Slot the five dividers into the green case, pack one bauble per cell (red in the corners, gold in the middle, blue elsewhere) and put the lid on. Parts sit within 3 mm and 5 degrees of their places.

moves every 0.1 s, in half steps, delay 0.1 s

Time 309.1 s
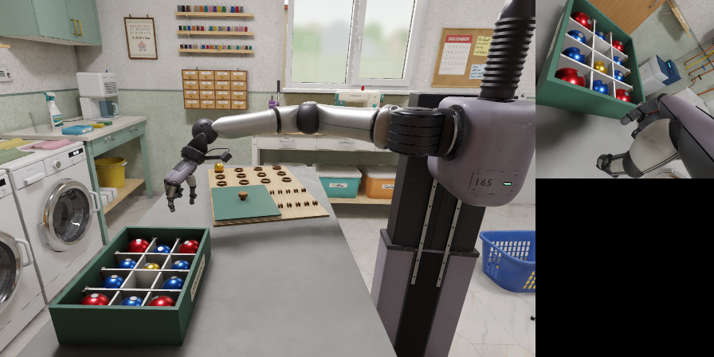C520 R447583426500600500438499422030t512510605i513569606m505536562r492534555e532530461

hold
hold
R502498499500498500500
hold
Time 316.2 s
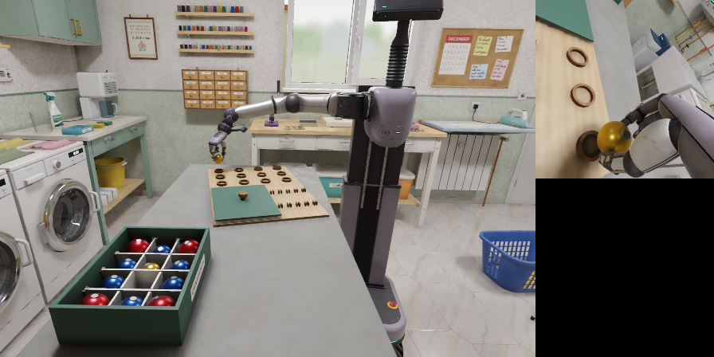C520 R448588565500600500437500422024t512514604i512564605m505536558r492535551e532533598

R497440407500504500500
R494470383500506500500
R494488370500508500500
R493496364497508499500
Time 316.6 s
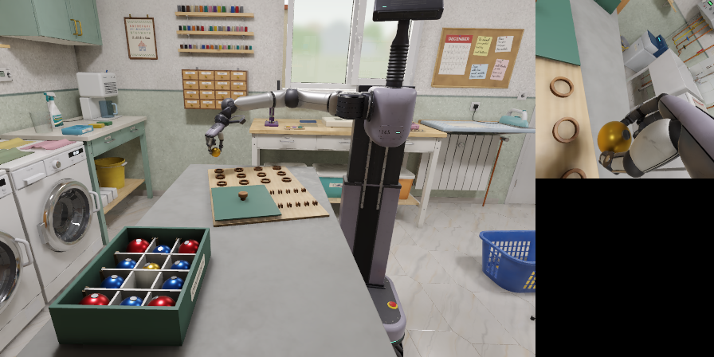C520 R447579551500600500435501424024t512514604i512564605m505536558r492535551e530527595

R495498363497506499500
R494500361497506499500
R495500363500506500500
R494500365500508500500
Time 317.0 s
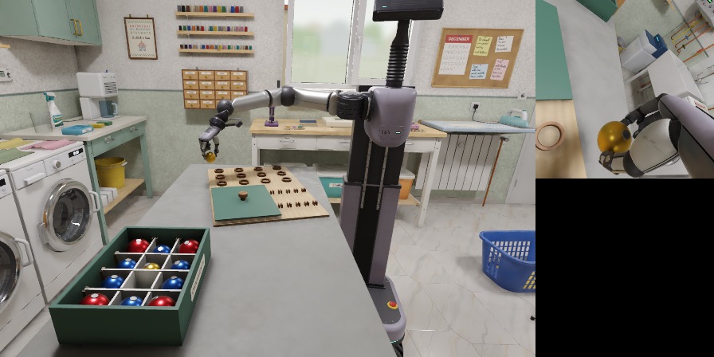C520 R445579529501600499432500426024t512514604i512564605m505536558r492535551e524524586

R494498370
R495498384498506501500
R498498409498506501500
R500500438
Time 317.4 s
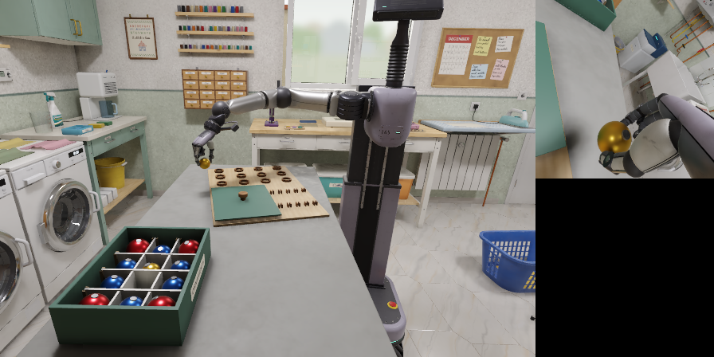C520 R444579509502600499430501429024t512514604i512564605m505536558r492535551e518525573

R502498465
hold
hold
hold
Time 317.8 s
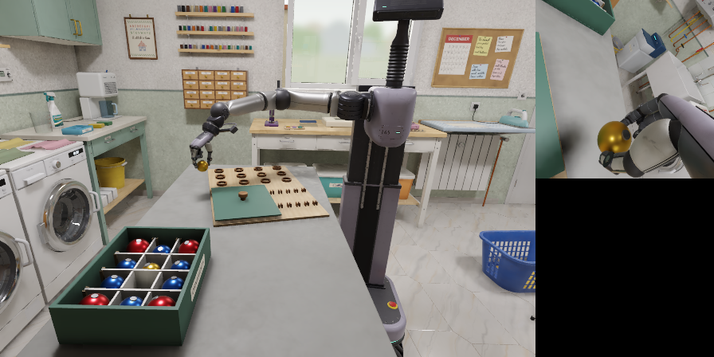C520 R444579503501600499429500430024t512514604i512564605m505536558r492535551e516526568

hold
B502500500
B507501500
B515502500
B523503500
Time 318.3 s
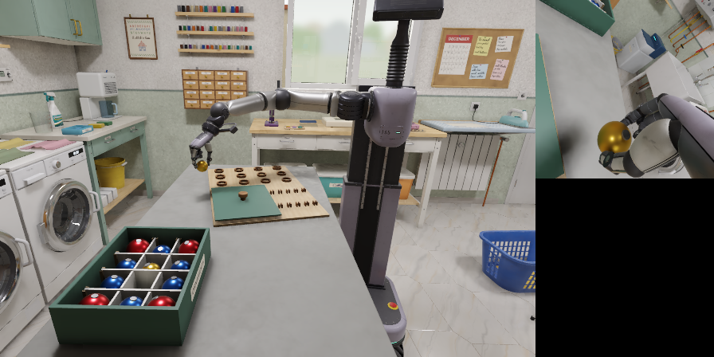C520 R444579502501600498429500430024t512514604i512564605m505536558r492535551e516526567

B530504500
B537505500
B543506500
B549507500
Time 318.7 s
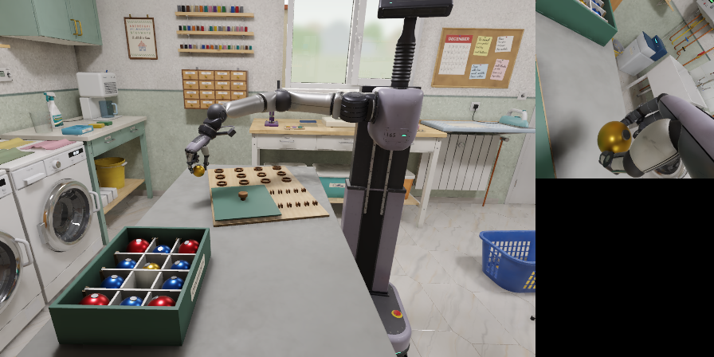C520 R443579487501600499429500430024t512514604i512564605m505536558r492535551e516526554

B555507501
B559507501
B563508500
B566509500
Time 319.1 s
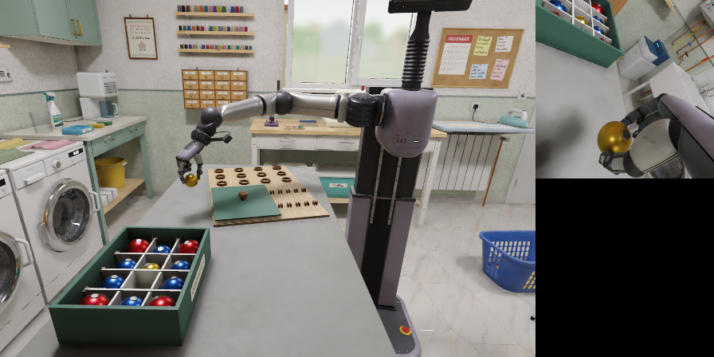C520 R443579461501600499429500430024t512514604i512564605m505536558r492535551e515526530

B568509500
B569509501
B569509501
B569509500
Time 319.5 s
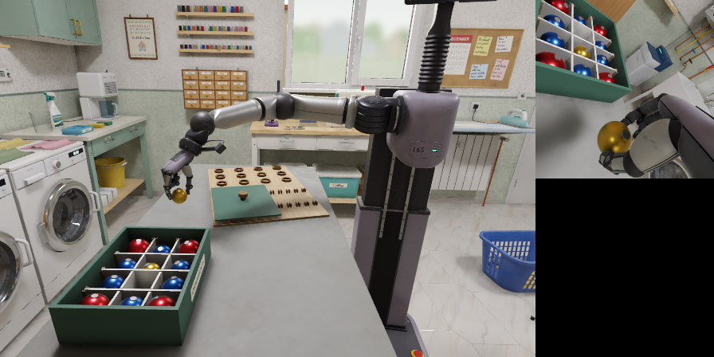C520 R442579430501600499429500430024t512514604i512564605m505536558r492535551e515526499

B568509500
B565509501
B562509501
B558508500
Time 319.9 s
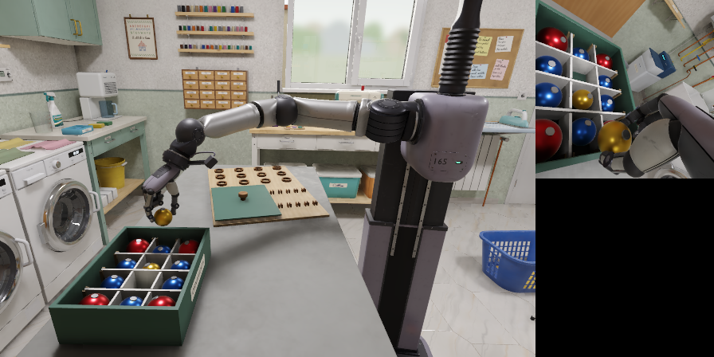C520 R442579400501600499429500429024t512514604i512564605m505536558r492535551e514526469

B554507500
B549506500
B542505500
B535505500
